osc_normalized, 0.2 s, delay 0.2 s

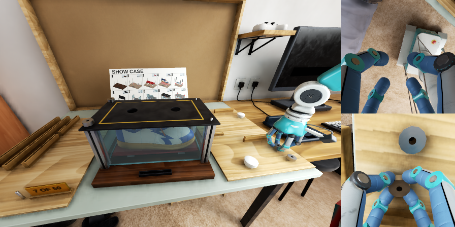R 211 -586 23, 0 0 -100, 86 51 0, 17, tips 0 -14 123, 16 0 123, 0 17 123, -15 0 123. L 365 332 312, 1 0 -100, 85 -53 1, 34, tips 0 24 123, 24 0 123, 0 -24 123, -23 0 123. Base. Head -32 29. Camera 153 -48 350, 74 -47 -48, -53 -85 0

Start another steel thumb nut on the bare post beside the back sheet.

[0.000, 0.000, 0.130, 0.000, 0.001, 0.204, 0.96, 0.000, 0.000, 0.000, 0.000, 0.000, 0.000, 0.000, 0.000, 0.000, 0.000, 0.000, 0.000, 0.000, 0.000, 0.000, 0.000, 0.000, 0.000, 0.46, 0.000, 0.000, 0.000, 0.000, 0.000, 0.000, 0.000, 0.000, 0.000, 0.000, 0.000, 0.000, 0.000, 0.000, 0.000, 0.000, 0.000]
